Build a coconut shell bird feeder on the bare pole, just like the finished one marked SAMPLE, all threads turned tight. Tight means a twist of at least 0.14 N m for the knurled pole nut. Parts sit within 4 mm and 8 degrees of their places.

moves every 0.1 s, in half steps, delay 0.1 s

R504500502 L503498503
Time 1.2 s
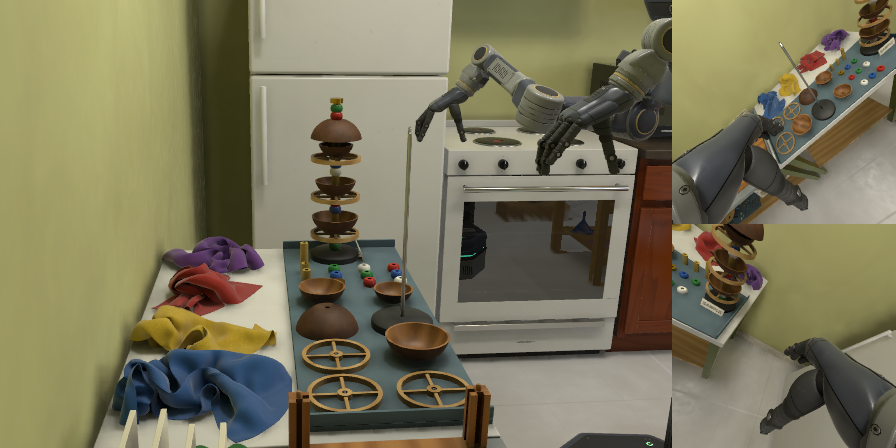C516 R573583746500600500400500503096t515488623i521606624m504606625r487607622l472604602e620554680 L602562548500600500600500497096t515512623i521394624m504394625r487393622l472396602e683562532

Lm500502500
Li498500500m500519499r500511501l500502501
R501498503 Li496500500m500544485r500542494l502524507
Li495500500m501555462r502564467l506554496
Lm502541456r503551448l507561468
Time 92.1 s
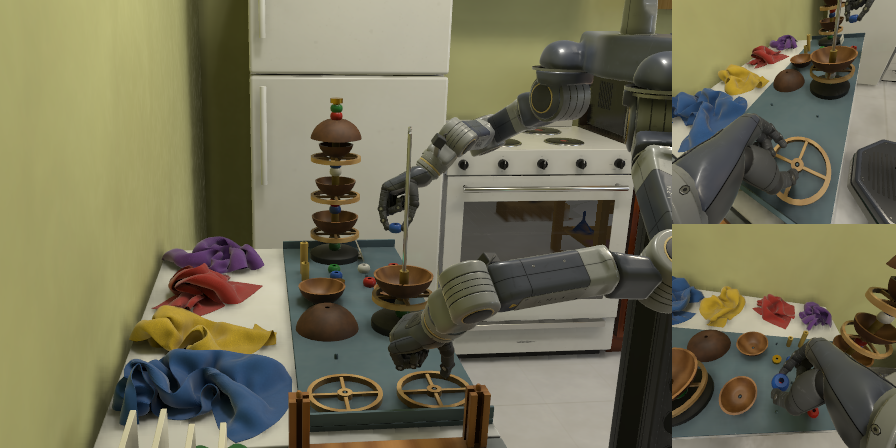C516 R534610629491591459403500523012t515527624i516564626m506545563r490542556l478542551e594576717 L539634511527591533578500437022t515479624i515428625m506457574r490460566l479461559e619586491

R495414441499484502500e420450464
R497412442499484502500e425448462
R499410443500486500500e429446458
R501410444500486500500e436444452
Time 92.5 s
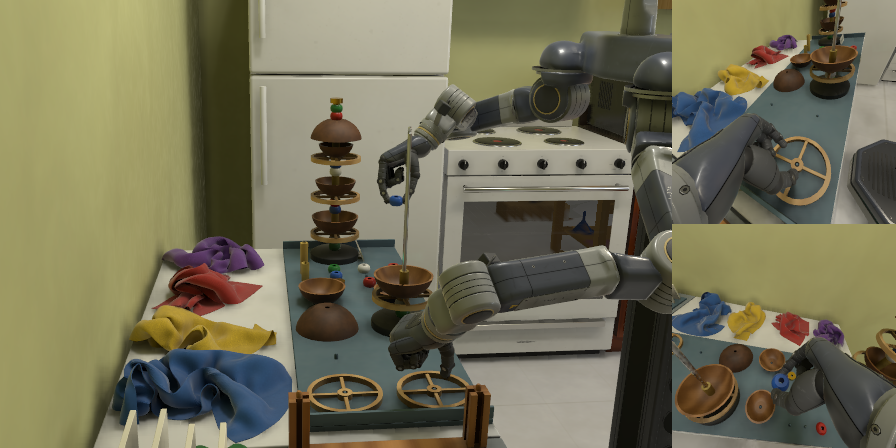C516 R532591616495591458401500511012t515527624i516564626m506545563r490543556l478541551e576565710 L539634511527591533578500437022t515479624i515428625m506457574r490460566l479461559e619587491

R503412444500484500500e445442452
R503412444498486499500e451444452
R503410444497486501500e457444448
R503410444499486502500e461442445
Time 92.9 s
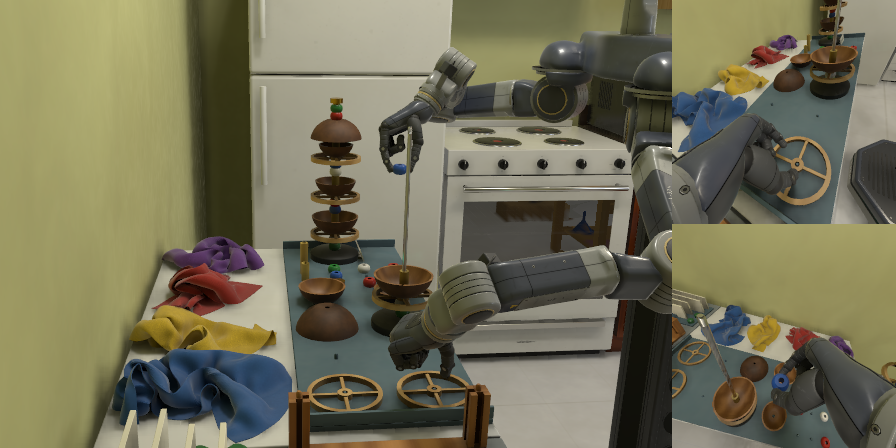C516 R533572604500591458400500500012t515527624i516564626m506545563r490543556l478541551e563553699 L539634511527591533578500437022t515479624i515428625m506457574r490460566l479461559e619587491

R503412444500486500500e468440444
R505418450500486500500
R504426456500488500500
R502448470500492500500
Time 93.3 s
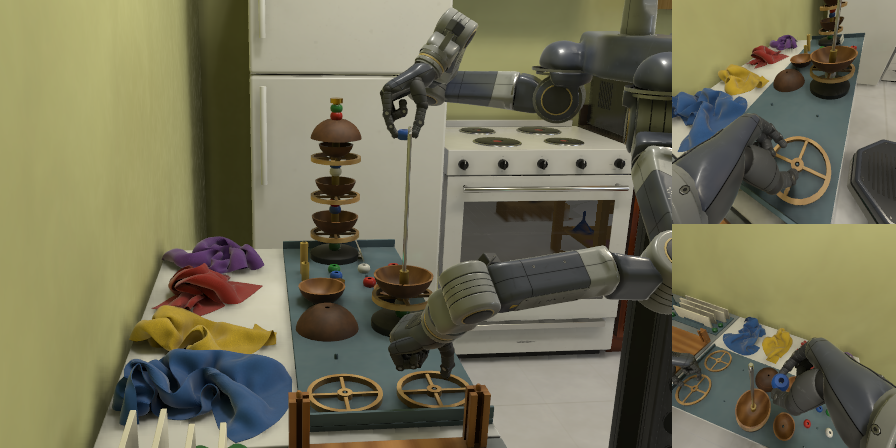C516 R533553591505591458401500489012t515527624i516564626m506545563r490543556l478541551e556540687 L539634511527591533578500437022t515479624i515428625m506457574r490460566l479461559e619586491

R501468483497496501500
R502486495497498501500
hold
hold
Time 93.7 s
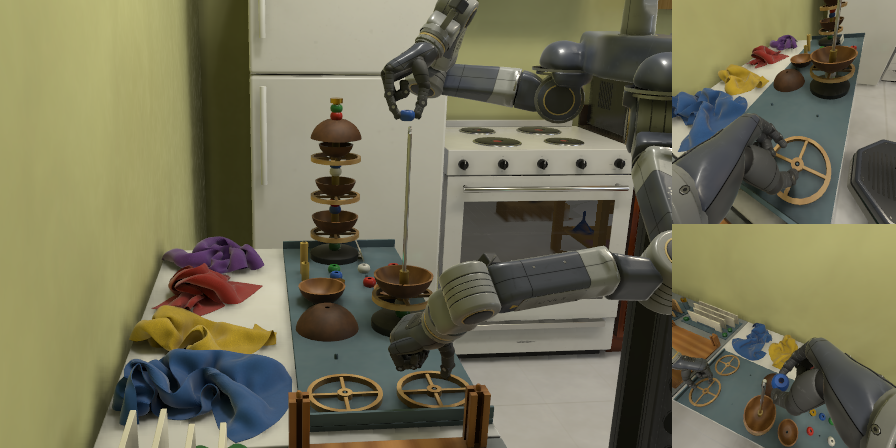C516 R533545586506591458401500485012t515527624i516564626m506545563r490543556l478541551e554535682 L539634511527591533578500437022t515479624i515428625m506457574r490460566l479461559e619586491

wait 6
R503498503
hold
hold
R505500493
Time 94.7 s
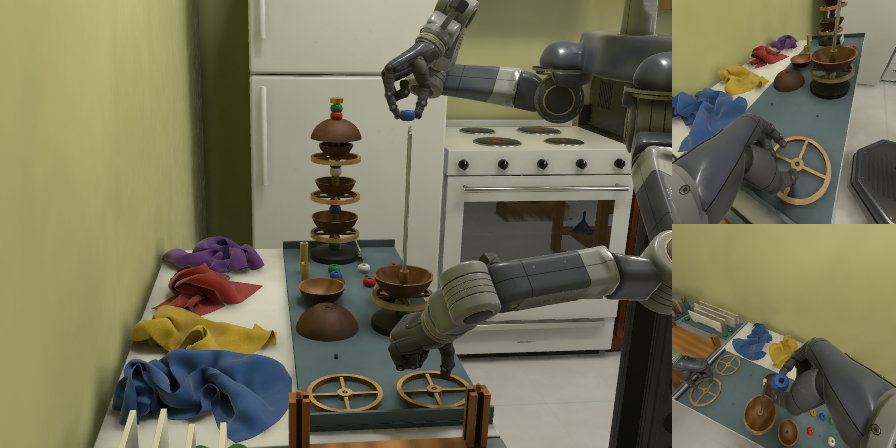C516 R533545586506591458401500485012t515527624i516564626m506545563r490543556l478541551e554536682 L539634511527591533578500437022t515479624i515428625m506457574r490460566l479461559e619587491

R505500483
R506500476
R505500474
R504500482e498488486
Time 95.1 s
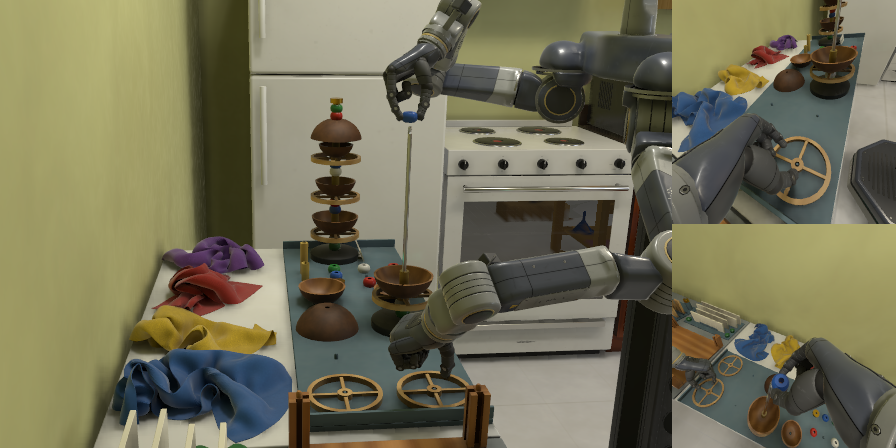C516 R534545582506591458401500485012t515527624i516564626m506545563r490543556l478541551e553535679 L539634511527591533578500437022t515479624i515428625m506457574r490460566l479461559e619586491

R504502491e499494493
R504506500
R503510503
R503508503
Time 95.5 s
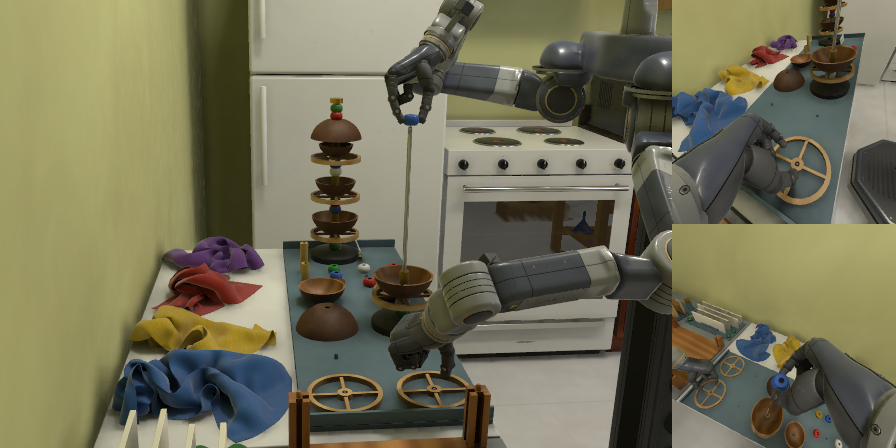C516 R535546580506591458401500485012t515527624i516564626m506545563r490543556l478541551e553534676 L539634511527591533578500437022t515479624i515428625m506457574r490460566l479461559e619586491

R503506503
hold
R501500503
hold
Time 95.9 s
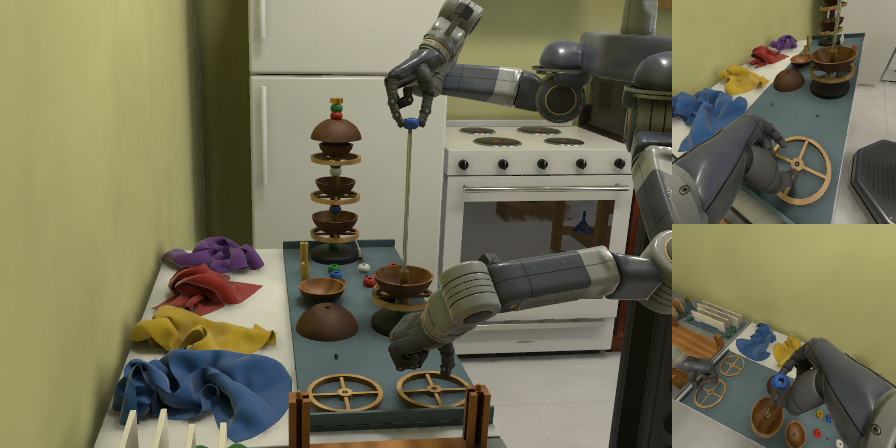C516 R534548580506591458401500485012t515527624i516564626m506545563r490543556l478541551e553535677 L539634511527591533578500437022t515479624i515428625m506457574r490460566l479461559e619586491

hold
R503510503
R503526503
R503548503
R503570503e501538512
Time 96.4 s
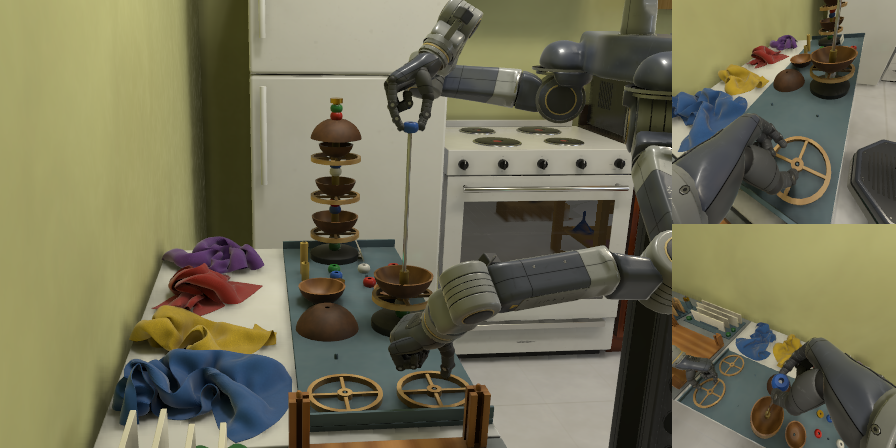C516 R534550580506591458401500485012t515527624i516564626m506545563r490543556l478541551e553537677 L539634511527591533578500437022t515479624i515428625m506457574r490460566l479461559e619586491

R503586503e502548514
R503596503e504554515 Le494498499
R503600503e508556517
R503600503e510558513
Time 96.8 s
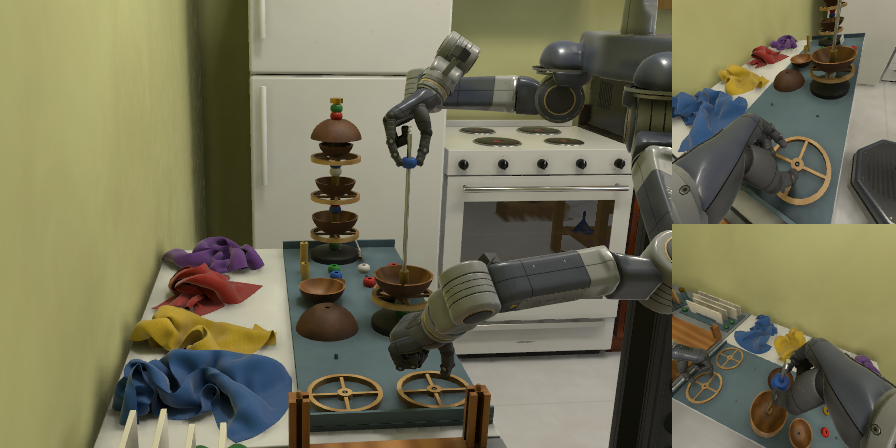C516 R534568580506591458401500485012t516527624i516564626m506545563r490543556l478541551e553547681 L539634511527591533578500437022t515479624i515428625m506457574r490460566l479461559e619586491

R503600503e511558509
R503602503e513558510
R503600503e516556509
R503598503e516552507
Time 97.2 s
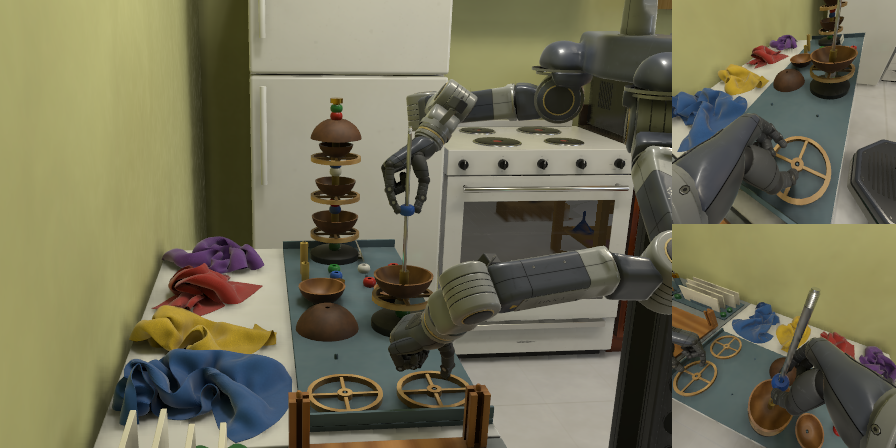C516 R534591580506591458401500485012t516527624i516564626m506545563r490543556l478541551e556559683 L539634511527591533578500437022t515479624i515428625m506457574r490460566l479461559e619587491

R503590503
R503580503
R503556503
R503534503t501510498i501488497
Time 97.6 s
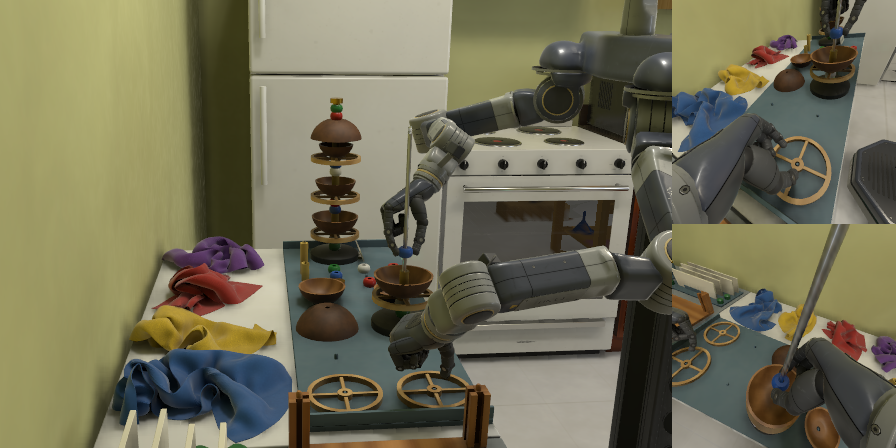C516 R535611580506590458401500485012t516528624i516564626m506545563r490543556l478541551e560571685 L539634511527591533578500437022t515479624i515428625m506457574r490460566l479461559e619586491

R501516503t500503499i500496499
Rt500499500i500501500
Rt500497500i501502500
Rt500497500i500503500
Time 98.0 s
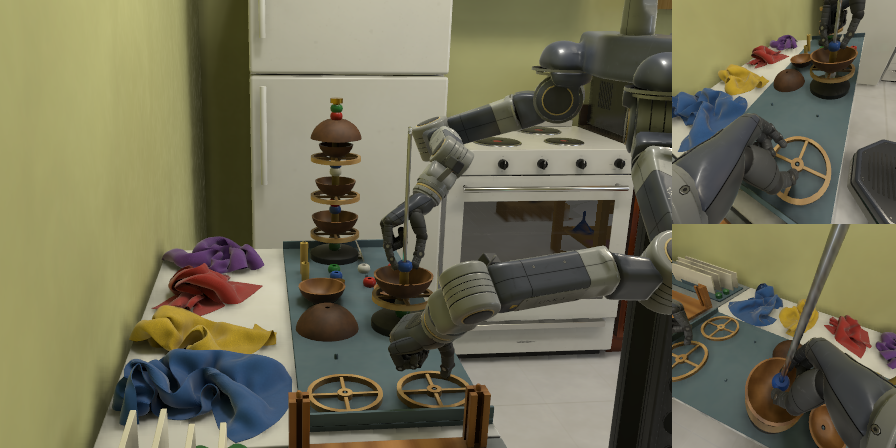C516 R535616580506591458401500485013t515527624i515566626m506545563r490543556l478541551e561574685 L539634511527591533578500437022t515479624i515428625m506457574r490460566l479461559e619586491

Rt500496500i500503500
Rt500495500i500507499m500499505r500500503l500500503
R501498503m500499506r500499504l500499503
Rm500500506r500498507l501498506
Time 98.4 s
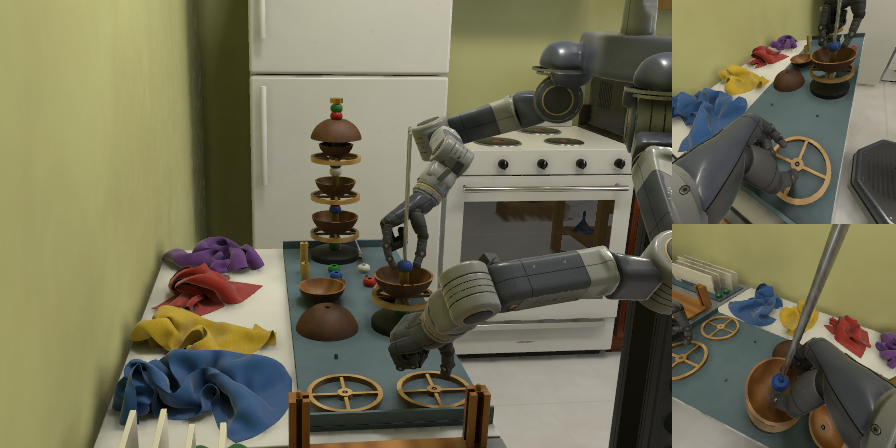C516 R535615580506591458401500485019t515523624i515570626m506545564r490543556l478541552e561574685 L539634511527591533578500437022t515479624i515428625m506457574r490460566l479461559e619586491

Ri500501500m500500506r500499504l500499503
Rm500500505r500501504l500500503
Rm500499504r500500502l500500502
Rr500500502
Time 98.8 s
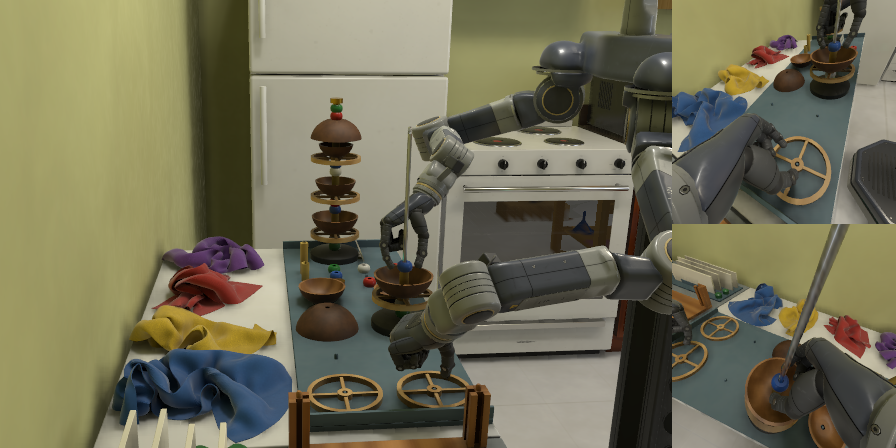C516 R535615580506591458401500485023t515521624i516574625m506544572r490541563l478540557e561574685 L539634511527591533578500437022t515479624i515428625m506457574r490460566l479461559e619586491

hold
Rr500499501l500500501
R501496503r500499501
R501488507
R501476513t500497500i500502500r500500501l501499501e496480509
R499466522
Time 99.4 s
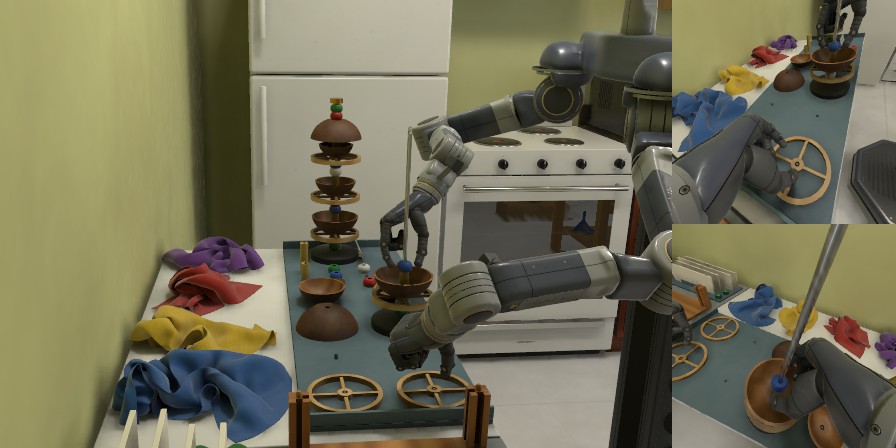C516 R534614580506591458401500485023t515520624i516574625m506543574r490540565l478540559e561573685 L539634511527591533578500437022t515479624i515428625m506457574r490460566l479461559e619586491

R500462530500504500500
R501476547500514500500
R506494562500524500500e521502536
R509512574501530498500e531512540
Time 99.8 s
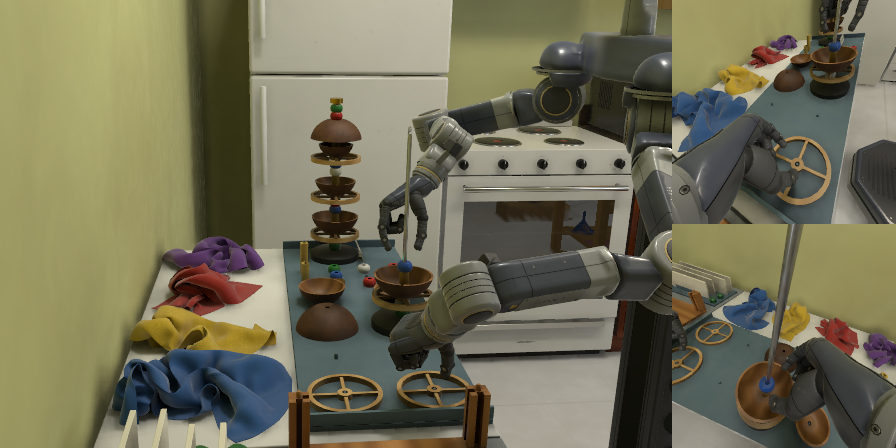C516 R534608587504591458401500490027t515518624i515576625m506543574r490540566l479539560e562570690 L539634511527591533578500437022t515479624i515428625m506457574r490460566l479461559e619587491

R509522578501534498500e537522540
R511528579500536500500e540528537
R509530578502536501500e541526536
R509528578503536499500e541524531
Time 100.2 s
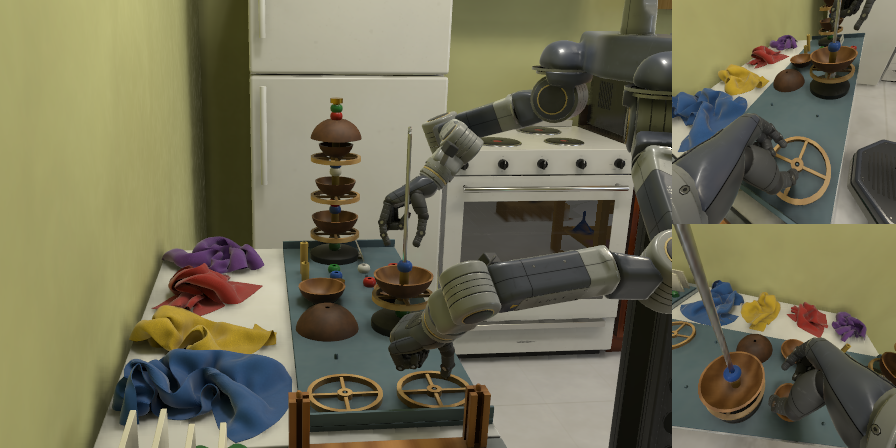C516 R535612603494591458401500515027t515518624i515576625m506543574r490540566l479539560e570574699 L539634511527591533578500437022t515479624i515428625m506457574r490460566l479461559e619586491

R509528578501536498500e544522530
R509528578501536498500e544520530
R511526579501536498500e544516528
R512524577500536500500e548516525
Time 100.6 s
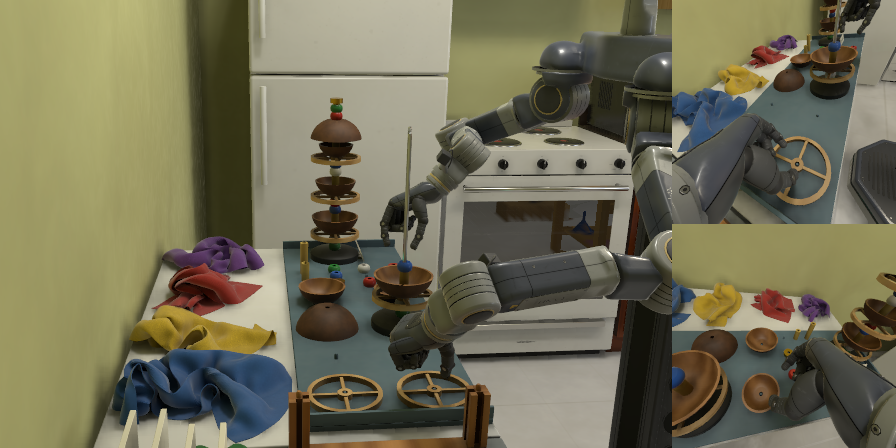C516 R536618620484591462409501541027t515518624i515576625m506543574r490540566l479539560e580579706 L539634511527591533578500437022t515479624i515428625m506457574r490460566l479461559e619587491

R512524577502538501500e547516523
R514522576502538501500e545512522
R516520577500536500500e547508523
R516522577500536500500e548508521
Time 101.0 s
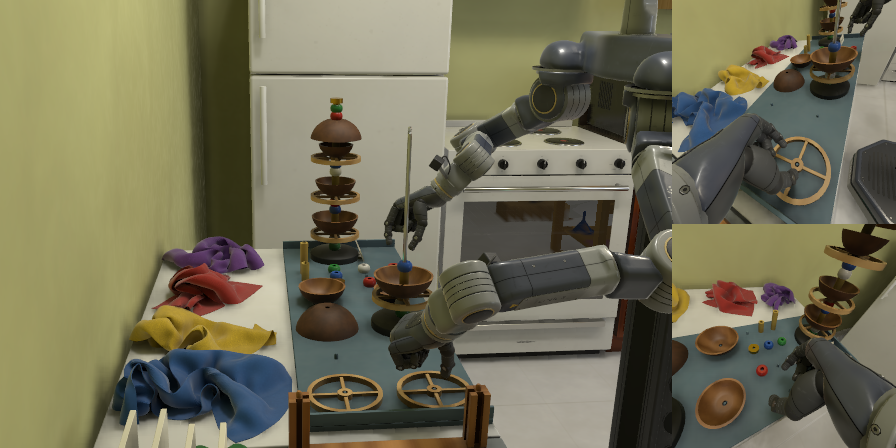C516 R538623637473591468424501565027t515518624i515576625m506543574r490540566l479539560e591582712 L539634511527591533578500437022t515479624i515428625m506457574r490460566l479461559e619586491

R516524577502536501500e547508517
R515526570502534501500e543508512
R511528559502530501500e534508508
R505528537500520500500
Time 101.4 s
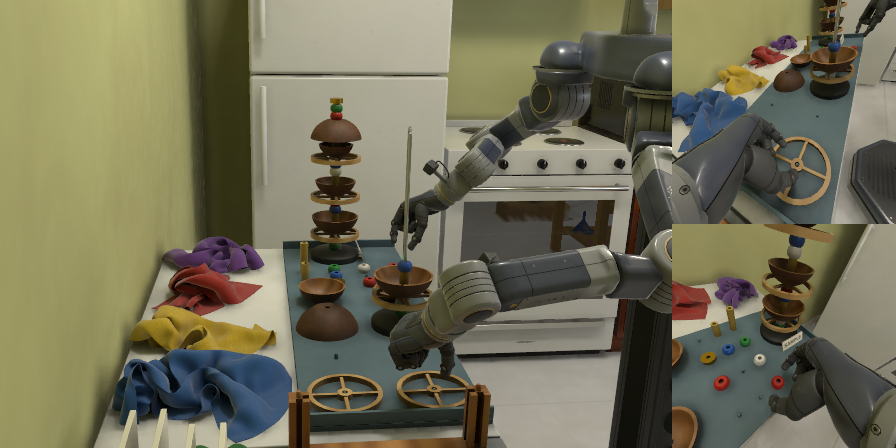C516 R541629654465591476444500583027t515518624i515576625m506543574r490540566l479539560e601583716 L539634511527591533578500437022t515479624i515428625m506457574r490460566l479461559e619586491

R499524517500510500500
R499514506
hold
hold
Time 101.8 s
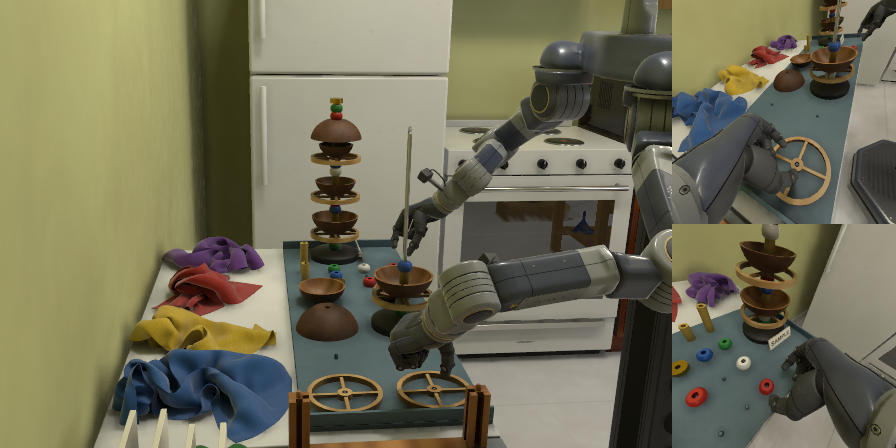C516 R541634659463591480452500588027t515518624i515576625m506543574r490540566l479539560e605585716 L539634511527591533578500437022t515479624i515428625m506457574r490460566l479461559e619586491

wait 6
R500498500
hold
R501500498
hold
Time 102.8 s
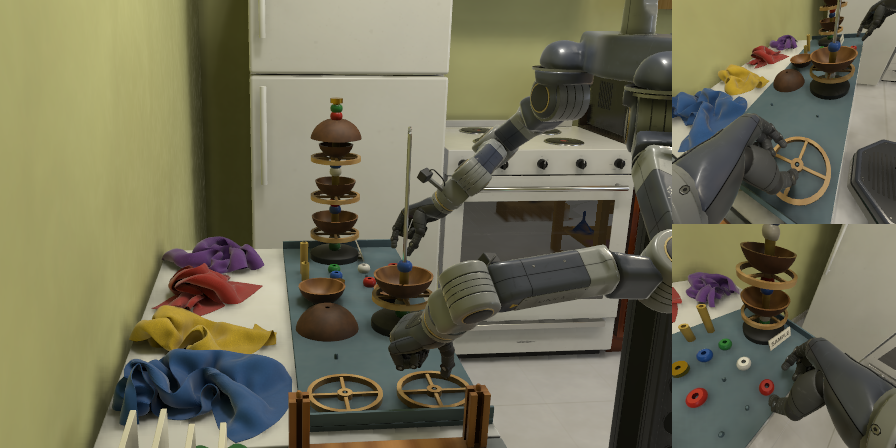C516 R541634659463591480452500588027t515518624i515576625m506543574r490540566l479539560e604585716 L539634511527591533578500437022t515479624i515428625m506457574r490460566l479461559e619586491

hold
R498510499
R493522495
R489532491
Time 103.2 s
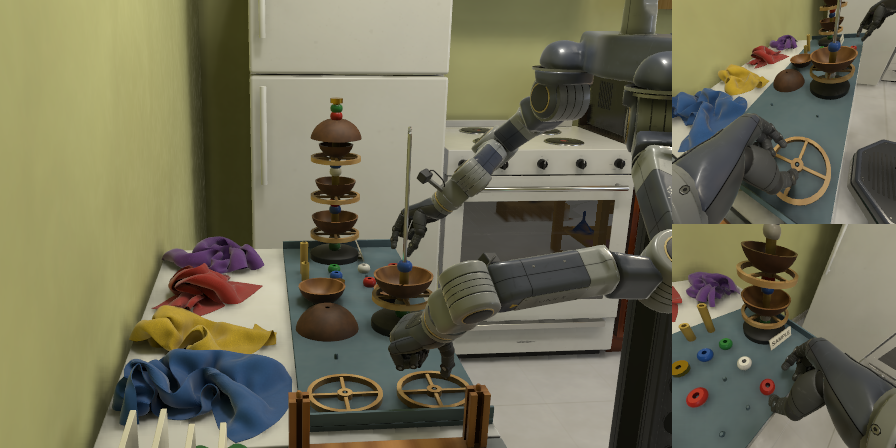C516 R541635659463591480452500588027t515518624i515576625m506543574r490540566l479539560e604585716 L539634511527591533578500437022t515479624i515428625m506457574r490460566l479461559e619586491

R487538490
R488536493e488512488
R491526496e489508491
R496512498e493504495
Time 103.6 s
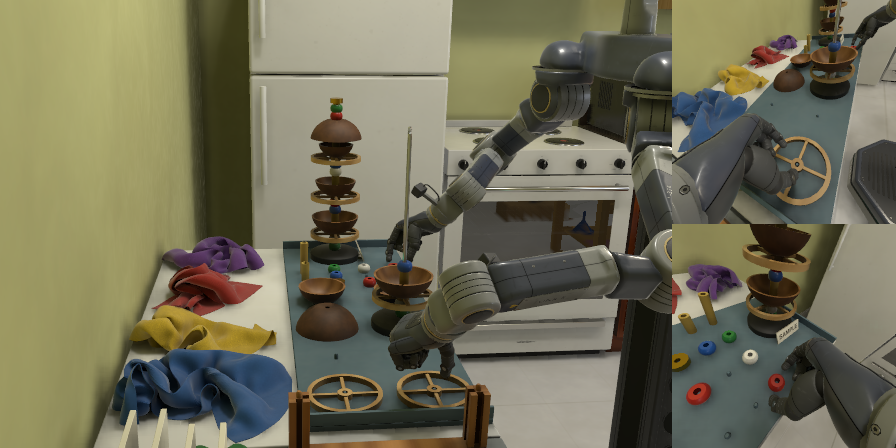C516 R538642657463591480452500588027t515518624i515576625m506543574r490540566l479539560e602588713 L539634511527591533578500437022t515479624i515428625m506457574r490460566l479461559e619586491

hold
R504500502
Rt500504500i500496500
Rt500505500
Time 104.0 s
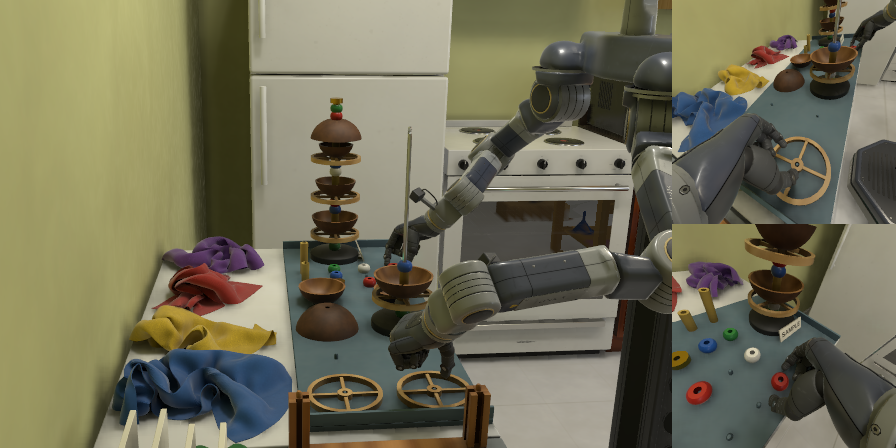C516 R537644656463591480452500588027t515518624i515576625m506543574r490540566l479539560e602589713 L539634511527591533578500437022t515479624i515428625m506457574r490460566l479461559e619586491

Ri500496500
Rt500504500i500496500
Rt500503500i500496500
Rt500503500i500496500
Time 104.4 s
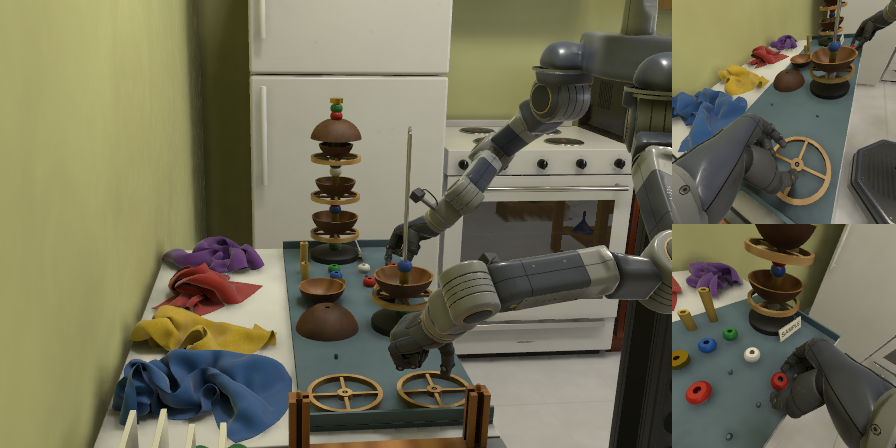C516 R537644656463591480452500588020t515523624i516571625m506543574r490540566l479539560e602589713 L539634511527591533578500437022t515479624i515428625m506457574r490460566l479461559e619586491

Rt499503500i499496500
Rt499503500i499496500
Rt500503500i500495500
Rt500504500i500495500
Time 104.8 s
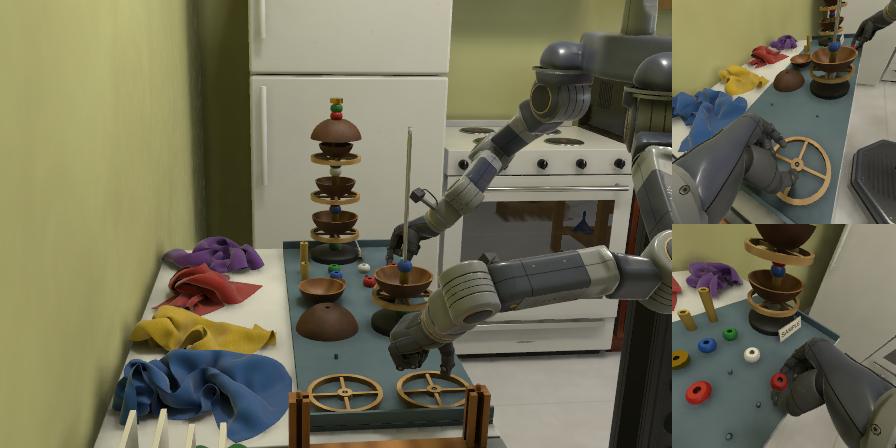C516 R537644656463591480452500588014t515526624i515567625m506543574r490540566l479539560e602589713 L539634511527591533578500437022t515479624i515428625m506457574r490460566l479461559e619586491

Rt501503499i501496499
Rt501508498i501491497m500500498r500500498l500500498
Rt501513496i502486495m500500497r500500497
Rm500500497l501500497
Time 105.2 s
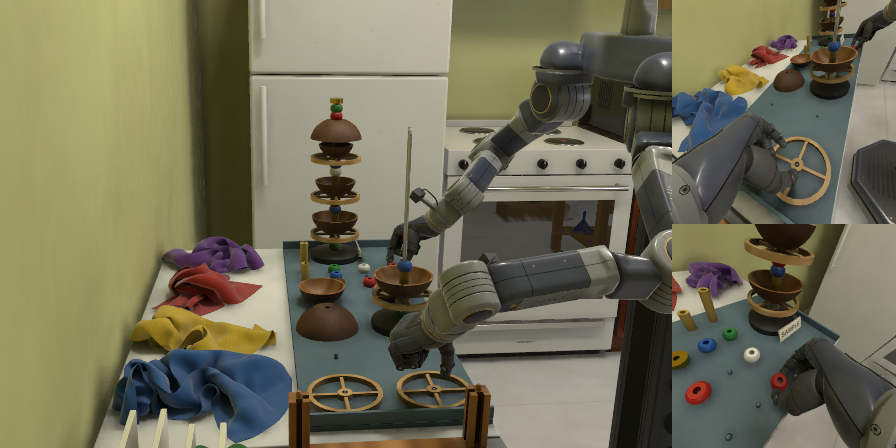C516 R537644656463591480452500588012t515527624i515565625m506543573r490540565l479539559e602589713 L539634511527591533578500437022t515479624i515428625m506457574r490460566l479461559e619586491

Rt501514496m500500497r500500497l501501497
Rm500500497r500500497
Rm500500497r500500497l500500498
Rt501513497m500500497r500500497l500500498
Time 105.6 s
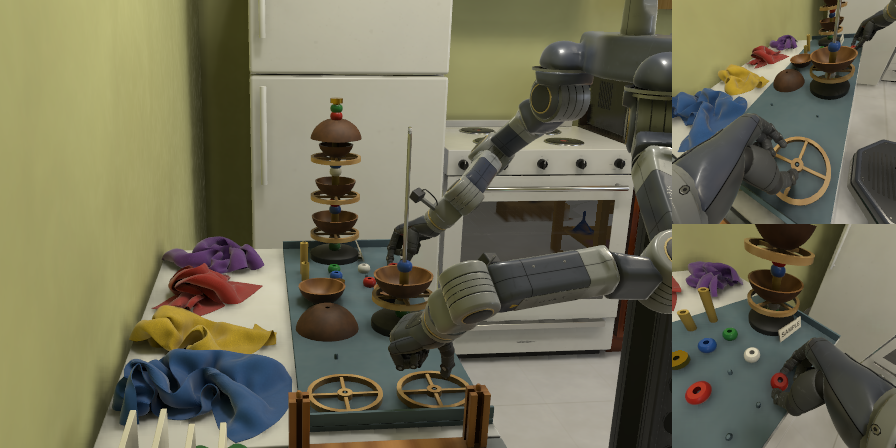C516 R537644656463591480452500588011t515528624i515564625m507543569r490540561l479540555e602589713 L539634511527591533578500437022t515479624i515428625m506457574r490460566l479461559e619586491

hold
R502496501m500500497r500501497l500501498
R502486501
R501470498m500500497l500501498
R497446492500498500500m500501498r499501498
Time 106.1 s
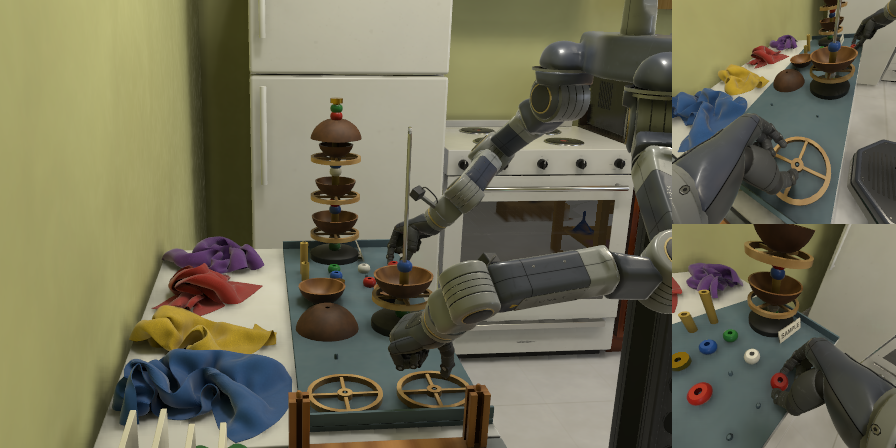C516 R537642656463591480452500588011t515528624i515564625m507544565r490541558l479540553e602589713 L539634511527591533578500437022t515479624i515428625m506457574r490460566l479461559e619586491

R495424482500492500500e476484500
R490414463500482500500e460478497
R484410447499474502500m500501499r500502499l500501499e448478490
R482414437499468502500e443476486
